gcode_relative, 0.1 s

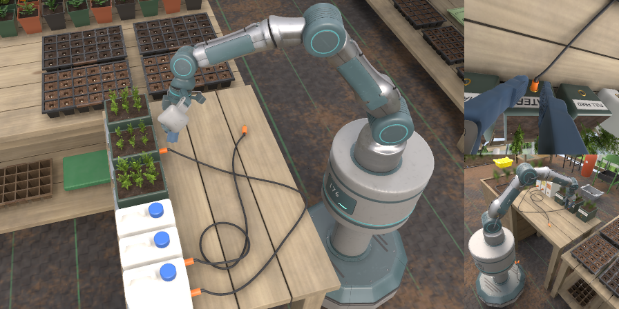R 636 -300 957, 33 12 -94, 30 93 22, 25. Base. Camera 966 598 1973, -34 -56 -76, -86 52 0

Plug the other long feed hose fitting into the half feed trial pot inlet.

G91 G1 X-18.1 Y4.9 Z3.9 A-1.0 B0.3 C-6.9 S25.4
